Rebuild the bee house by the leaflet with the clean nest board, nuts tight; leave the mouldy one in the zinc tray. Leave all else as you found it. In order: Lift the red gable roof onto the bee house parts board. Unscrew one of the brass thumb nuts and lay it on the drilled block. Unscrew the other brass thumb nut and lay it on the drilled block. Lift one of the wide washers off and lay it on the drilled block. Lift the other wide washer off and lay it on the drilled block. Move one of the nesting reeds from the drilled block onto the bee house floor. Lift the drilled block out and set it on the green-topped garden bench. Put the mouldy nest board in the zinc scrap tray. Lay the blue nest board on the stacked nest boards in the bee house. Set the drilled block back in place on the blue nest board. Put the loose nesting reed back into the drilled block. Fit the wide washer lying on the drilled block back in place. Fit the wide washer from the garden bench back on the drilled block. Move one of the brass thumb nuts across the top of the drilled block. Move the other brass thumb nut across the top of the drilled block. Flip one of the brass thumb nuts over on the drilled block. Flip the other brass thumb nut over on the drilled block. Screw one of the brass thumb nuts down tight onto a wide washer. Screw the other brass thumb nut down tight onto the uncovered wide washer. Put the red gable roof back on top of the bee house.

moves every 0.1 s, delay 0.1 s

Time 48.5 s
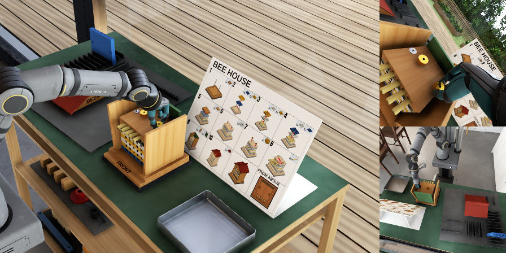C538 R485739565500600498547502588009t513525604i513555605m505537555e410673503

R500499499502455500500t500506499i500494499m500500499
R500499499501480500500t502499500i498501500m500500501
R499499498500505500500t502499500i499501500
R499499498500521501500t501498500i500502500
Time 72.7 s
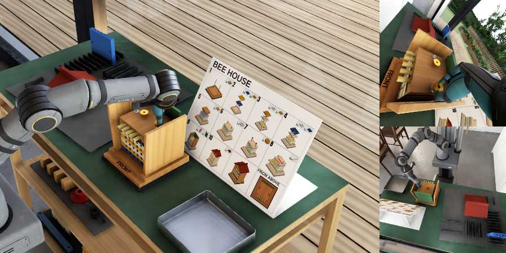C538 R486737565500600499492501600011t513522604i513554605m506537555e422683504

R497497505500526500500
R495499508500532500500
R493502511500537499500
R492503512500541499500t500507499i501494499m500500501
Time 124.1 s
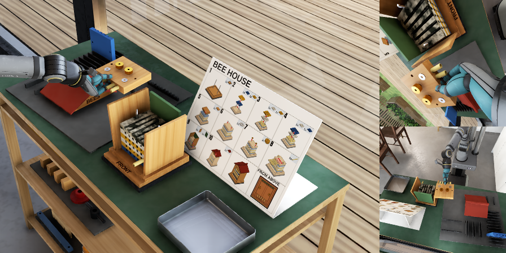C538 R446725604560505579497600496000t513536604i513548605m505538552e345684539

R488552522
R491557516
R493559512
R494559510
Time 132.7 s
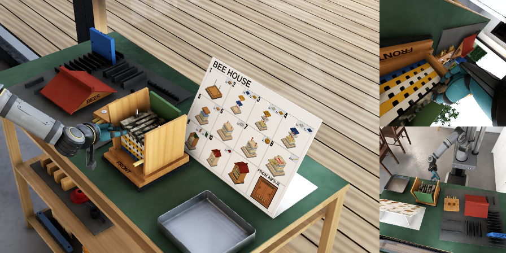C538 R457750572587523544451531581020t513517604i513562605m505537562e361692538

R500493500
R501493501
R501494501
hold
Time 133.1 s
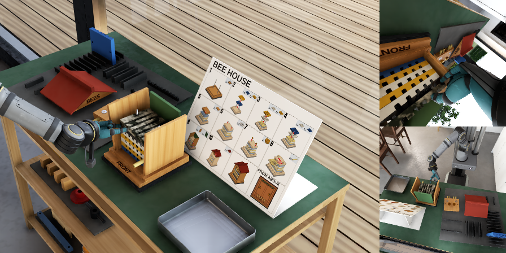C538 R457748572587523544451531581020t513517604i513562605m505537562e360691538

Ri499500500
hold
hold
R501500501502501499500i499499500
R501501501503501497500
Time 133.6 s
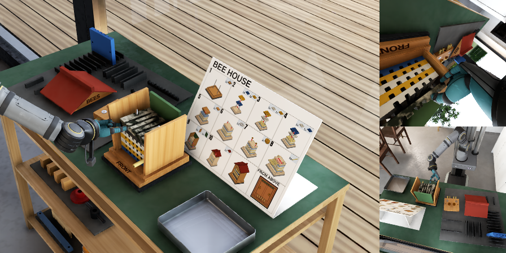C538 R457747572587523544451532581020t513517604i513562605m505537562e359691538

R501502502505500495500
R502503502506500493500
R503503502506500493500
R504503502506500493500
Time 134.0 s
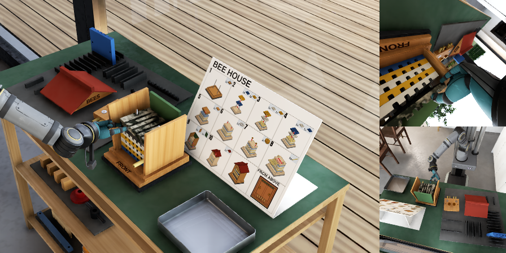C538 R457748573588515544453530583019t513517604i513561605m505537562e360692538

R503502502504500494500
hold
hold
R500499500501500500500
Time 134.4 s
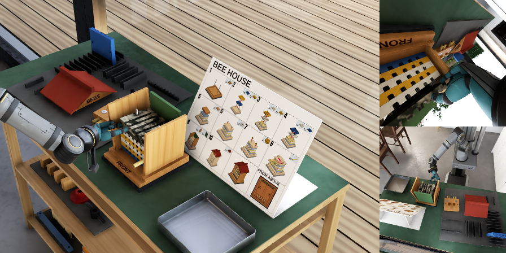C538 R458748573589508545455529584020t513517604i512561605m505537562e362693538

hold
hold
hold
R504498498493498494500
R506497496485496489500
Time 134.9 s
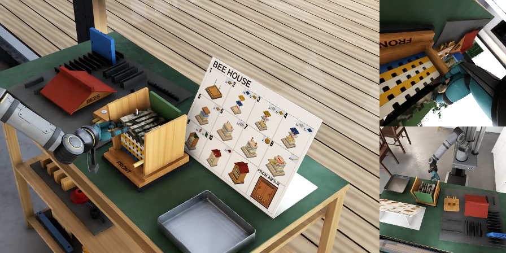C538 R458748573589507545455528585020t513517604i512561605m505537562e362693538

R508496494480495485500
R508495494479494484500i500499500
R508496494478494484500e497499507
R507496494478494483500
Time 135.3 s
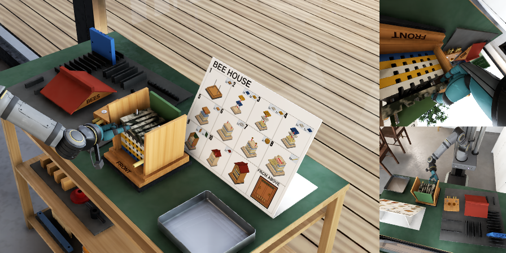C538 R460747572587503549457551574020t513517604i512563606m505537562e362693538

R507497494478494483500i500497500
R506497494479494484500
R506497494478494485500
R506496495477494487500i500496499
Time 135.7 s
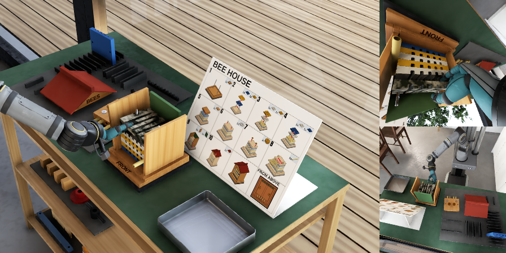C538 R462746570583499555465577554021t513517604i512563606m505537562e361692540

R507496495475494490500i501496499
R508496496474494492500
R508496496473494494500
R508496497473493494500i500496500
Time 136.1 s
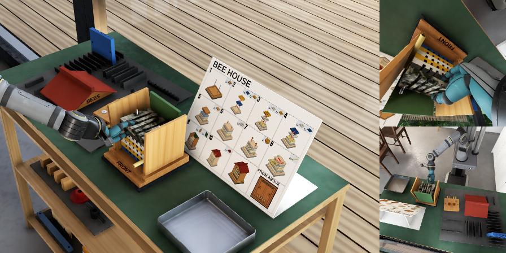C538 R464745568579505561473593526020t513517604i513563605m505537562e359692542

R507497496473494494500i500495500
R507498497474494495500
R505498498482496496500
Ri501494499
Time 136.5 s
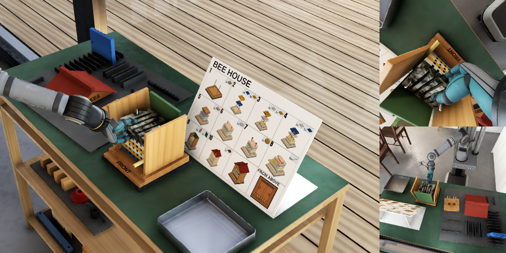C538 R467745567575520563480598492020t513517604i512563606m505537562e359693546

hold
hold
R500500500t500502500i501496499
R499502500t501506499i501492498
R499503499t502522494i503477493m500500498
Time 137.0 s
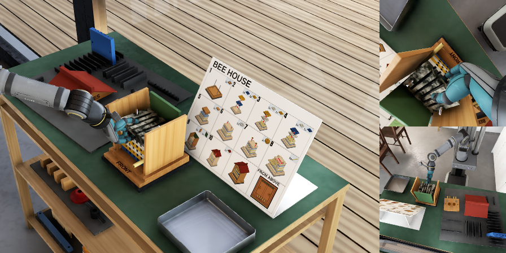C538 R467745567574524563482597484020t513517604i513563605m505537562e359693547

R499503499t503528491i504471490m500500497
R499503499t504534483i506463481
R499501498t504526484i507464479m500500497
R499502498t504530480i507461474m500500497
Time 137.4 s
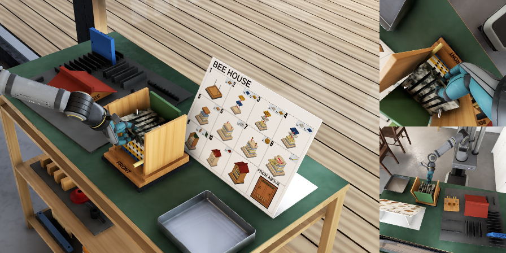C538 R467747567574524563482597485000t514533601i514555604m505537560e359693547

R499502498t505532478i508460473
Rt505534477i509459472m500500497
hold
R499501498
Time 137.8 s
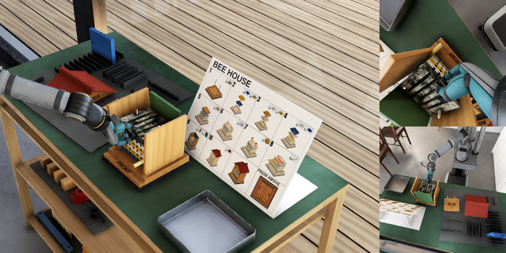C538 R467747567574524563482597485000t514534601i513555604m506537556e359693547

Ri509458471m500500498
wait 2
R499502498502500497500m500501499
R498503497505500493500
R498503497508500491500
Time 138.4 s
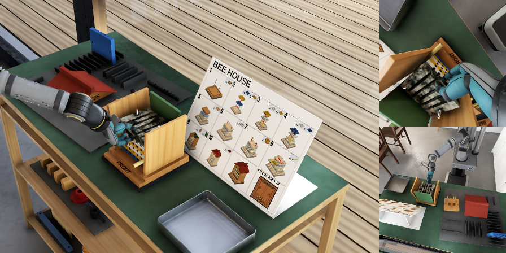C538 R467747567574523563483597485000t514534601i513555604m506537554e359693547

R498502497508500491500
R498501498508500492500
R498501497507500491500
R498501497508500491500
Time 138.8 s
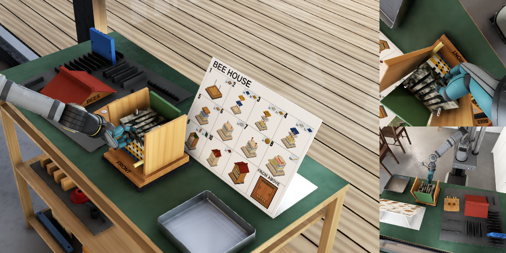C538 R467747567576509565494600494000t514534601i513555604m506538553e357691544

R498500497508500491500
R498499497506500493500
R499498498
R499497498
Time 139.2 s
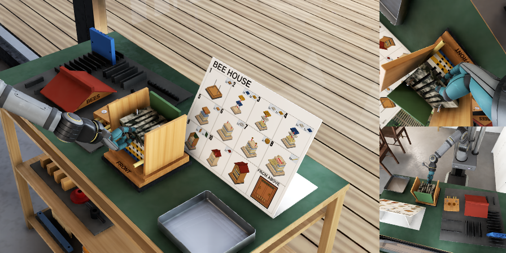C538 R467747567576496565503600503001t514533602i513555604m506538553e357690541

R499495498501500499500
hold
hold
hold
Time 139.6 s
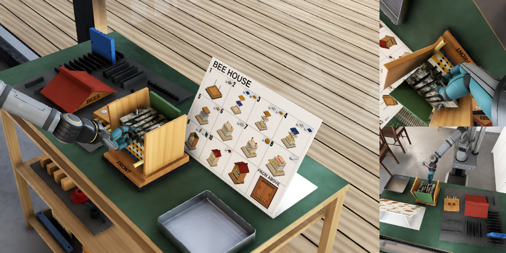C538 R467746567576494565505600504000t514533602i513555604m506538553e357690541

R499499499497500504500t505532478i509460474m500500499
R499499499494500508500t503527484i507464481
R499500500491500511500t502521489i505470486
R499502500491500510500t501514494i503480493
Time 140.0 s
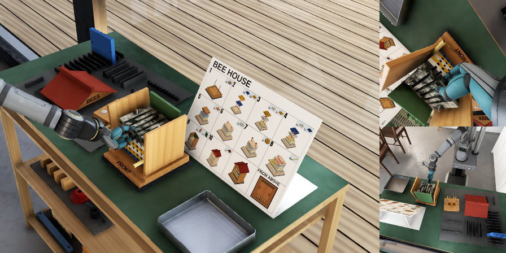C538 R467746567576501565499600499001t514532602i513554604m506538552e357690541

R499500500495500505500t501506498i501494498
R500498500500500501500t501502499i500502499
R500498500499500501500t500501499i500503500
R501499500496500505500t500500499
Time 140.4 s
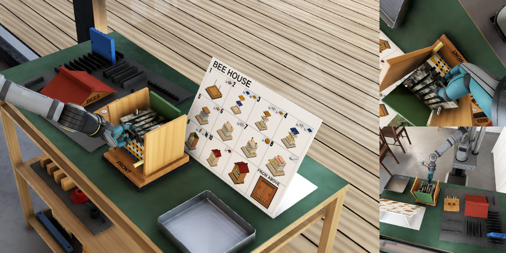C538 R467746567576509565493600494004t514531602i513556604m506538552e357691543

R501500500493500508500
R501500500494500508500
R500500500494500507500t499497502i500500501m500499510
R499501500495500506500t500500501i501494499m500499509
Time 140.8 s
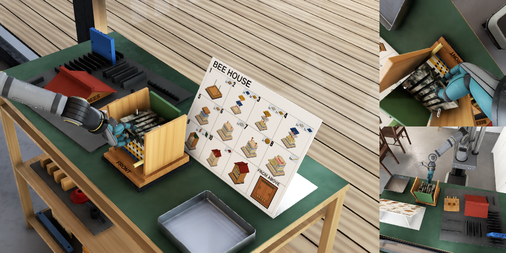C538 R467747567575520563485598487005t514530602i513558605m506538552e358692545

R498501499496500504500t500507499i502488497m500500505
R498501498t499493501i500499500m500500503
R497501497t499492502
R497501497t499491502i499503501m500500502
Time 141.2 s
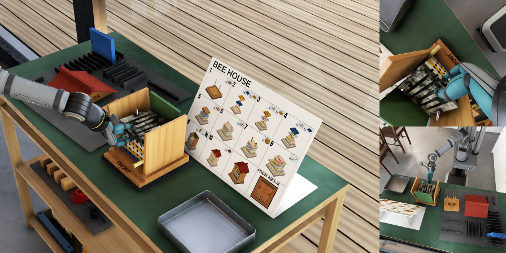C538 R466748566574526563481597483006t513527603i513555605m506536561e359693547

R497502498t500495501
R498502498t500499500
R497502497
R496502497t501500500
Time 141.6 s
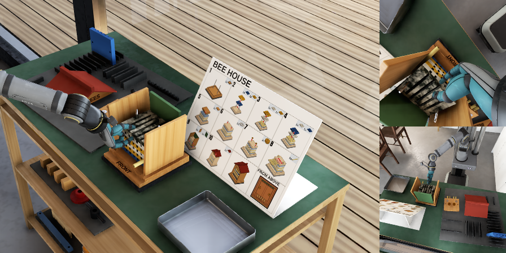C538 R465748565574526563481597483013t512521605i513557606m506536562e358692546

R494501495
R494500495
R495499495
hold
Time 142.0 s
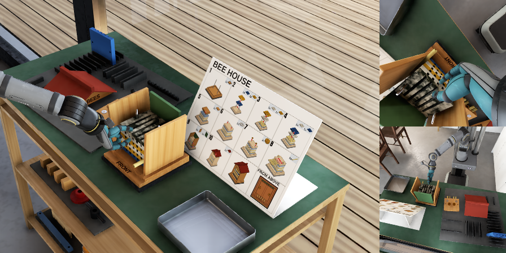C538 R463749564574526562481597483014t513521605i513558606m506536562e356691545

hold
hold
R495500498505502503500t499498500i500502500
R491501497510505507500t499496500i500504500
R489502499517509511500
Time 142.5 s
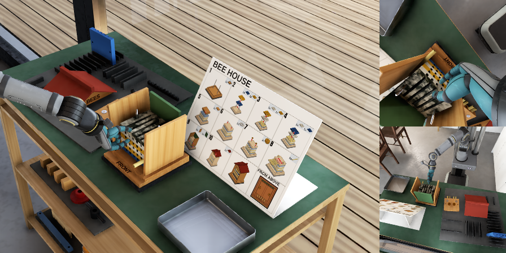C538 R462749563574526562480597484014t513521605i512558606m506536562e356690545

R491503502522511514500t500497500
R492504505526513516500
R492504506527513517500
R492504507527513517500
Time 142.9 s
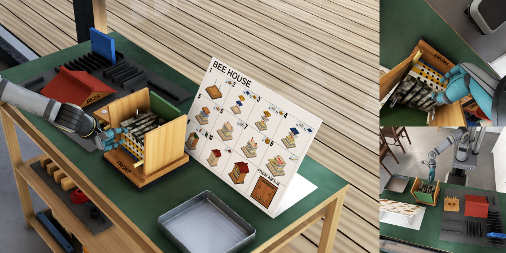C538 R459749563578522559465593511019t512517605i513561606m506537562e356690542

R492504507527513517500
R492504506527513517500e504502497
R492503507527513516500
R492504507527513516500
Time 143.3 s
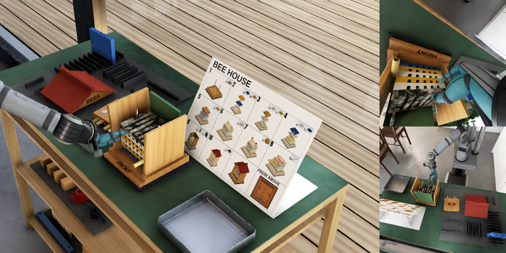C538 R456751565583521553452575546020t513517605i513561606m506537562e357690540

R493503507527513516500
R494503506525512515500
R494502506522510513500
R496502503514507509500
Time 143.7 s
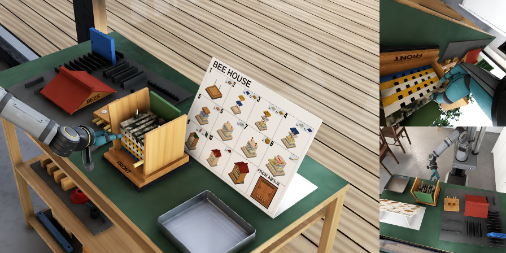C538 R454752568586521546450545574020t513517605i513561606m506537562e358690539

hold
R500500500502501501500
hold
hold
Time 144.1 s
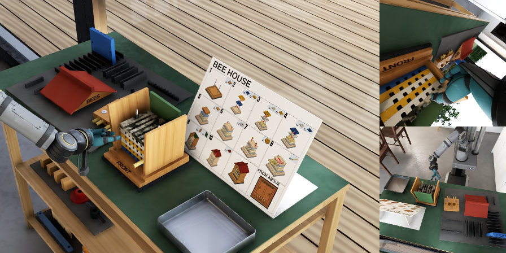C538 R453753568587523543452531582020t513517605i513561606m506537562e359690538

R507500506
R513500511
R514500512
R509500507
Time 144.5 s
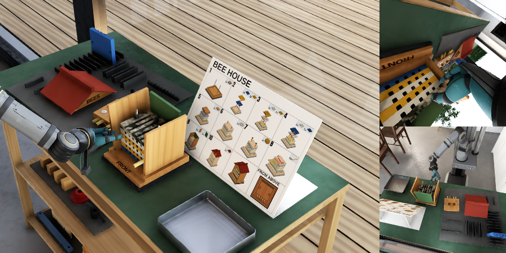C538 R454753570587522543452531582020t513517605i513561606m506537562e360691539

R504499503
R502500501
hold
R501500501
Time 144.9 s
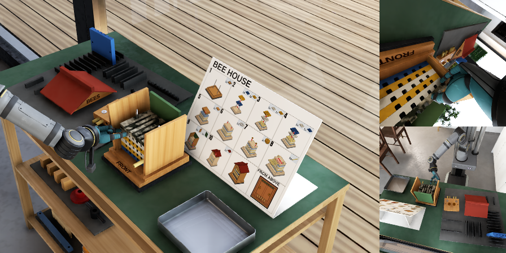C538 R457753572587522543452531582020t513517605i513561606m506537562e361693540

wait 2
R501498500
R501496500i500501500
R501494500
R501493500
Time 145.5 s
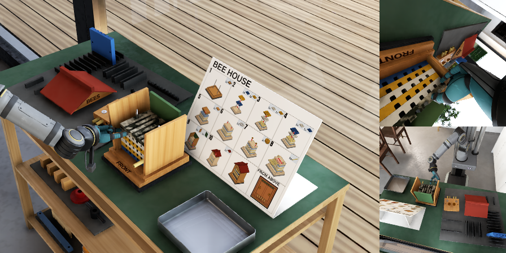C538 R457752572587522543452531582020t513517605i513561605m506537562e361693540

R501493500
R500492500
R500493501
R500493501
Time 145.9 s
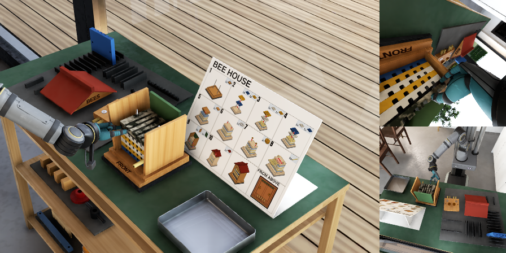C538 R457749572587522543452531582020t513517605i513562605m506537562e360692539

R501493501
R501494500
R501496500
hold
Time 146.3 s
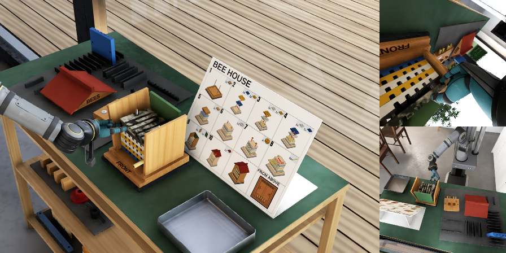C538 R457747572587522543452531582020t513517605i513562605m506537562e359691539

hold
R501500501501500499500
R501501502503500497500
R502503502505500495500i499499499
R503504502506500494500
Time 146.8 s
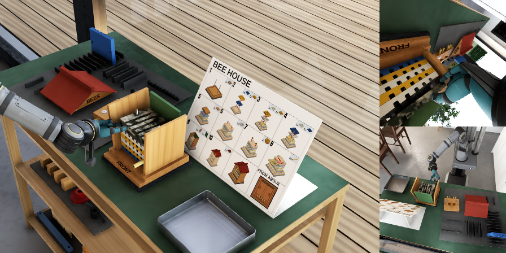C538 R457747572588521544452531582020t513517605i513562605m506537562e360691539

R504504502506500493500
R504503502506500493500i499500500
R502502502505500494500
hold
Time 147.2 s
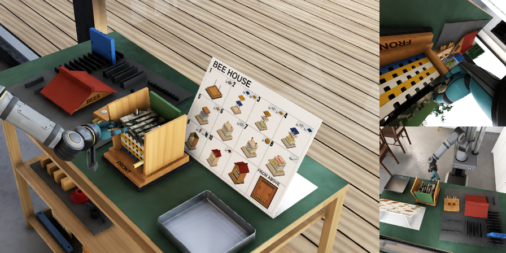C538 R458748573589511545454529584020t513517605i513561605m506537562e362693539

Ri499500501
hold
Ri500500501
hold
R502498499496499497500
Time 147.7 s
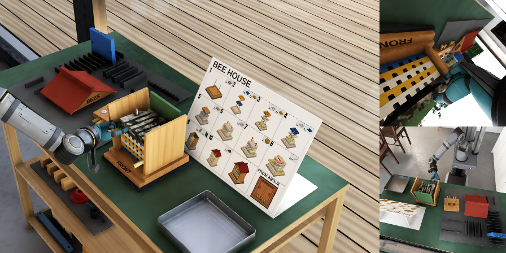C538 R458749573589507545455528585020t513517605i512562606m506537562e362693539

R505497497489497492500
R508496495483495487500
R509496494479495484500i500499499
R508496494479494483500
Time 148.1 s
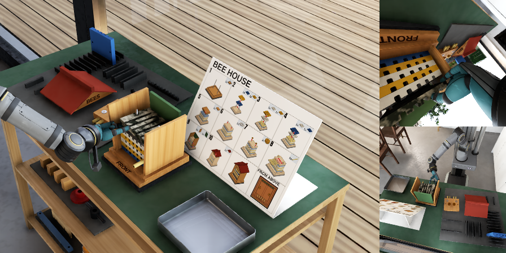C538 R459748573588505547455540580020t513517605i512563606m506537562e362693539

R507496494478494483500e496499507
R507496493478494484500
R506497494478494484500i500497500
R507497494478494485500
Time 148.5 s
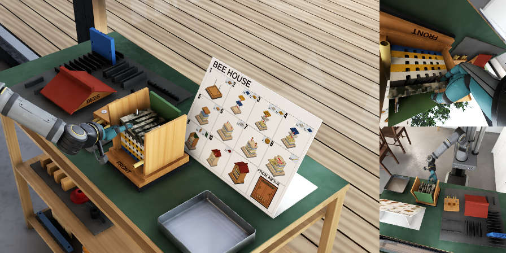C538 R462746571585500553461568562021t513517605i512563605m506537562e361693541

R506497495478494486500
R507496495477494488500
R507496496475494491500
R508496496473494493500i501496499
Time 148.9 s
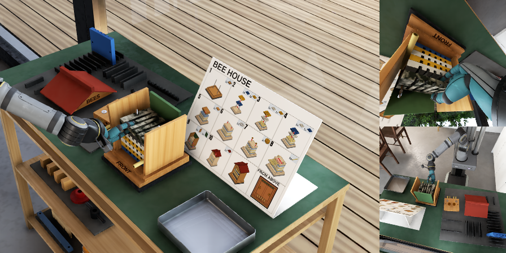C538 R464746569580501559471588538021t513517605i512563605m506537562e360692542

R508497497473494494500
R507497497473493494500
R507497497473493494500i500496500
R506497497477495495500i500495500
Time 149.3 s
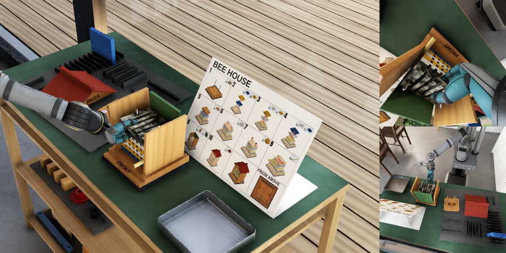C538 R466745568576515563477597505020t513517605i513563605m506537562e359693546

hold
hold
Ri501494499
R500499500500500500500
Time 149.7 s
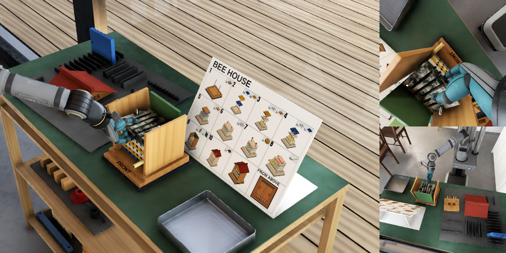C538 R468745567574524563482597484021t513517605i512563606m506537562e359694548

hold
R500500500t500506499i501493499
R500501499t502522494i503478494m500500499
R499503499t503533487i505467487m500500497
R499503499t506540477i508457475
R499501499t503523487i506465481m500500497
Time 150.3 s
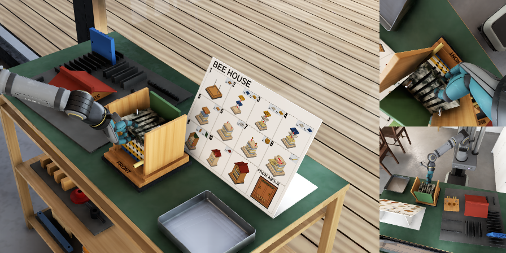C538 R467746567574524563481597484001t514534601i513557605m506537561e359694548

R499502498t504528481i508460474m500500497
R499502498
R499503498t505534477i509458471m500500497
hold
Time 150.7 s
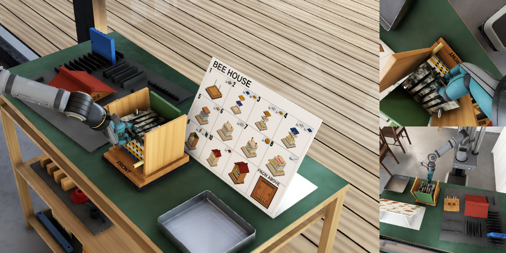C538 R467747567574524563482597485000t514534601i513556604m506537557e359694548

hold
Rm500500498
hold
hold
R498502498503500497500m500501499
